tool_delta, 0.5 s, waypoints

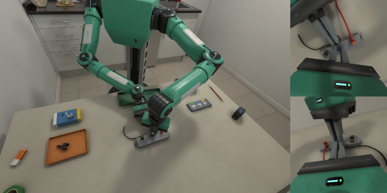R 73 567 334, 35 22 -91, -94 4 -35, 5. L 85 559 300, 1 100 1, 96 0 -27, 13. Camera 608, 6 72 69, 100 -9 0

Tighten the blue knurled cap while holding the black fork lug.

R499501500500499500495 L500500500499500536487
